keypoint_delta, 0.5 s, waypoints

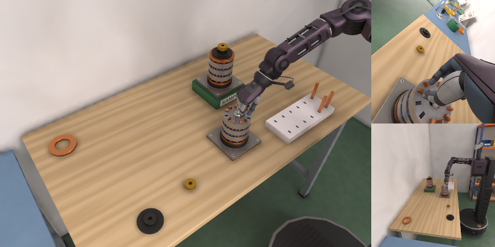R 204 722 742, -2 100 -3, -86 -4 -51, 6, tips 13 27 105, 13 52 105, 6 38 53, -9 36 48, -18 35 44. Base. Camera 891, 0 72 69, 100 0 0

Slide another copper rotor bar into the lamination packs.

R573447533506499505498500499t500498500i499503500m500497507r500497506l500498506 B500500500
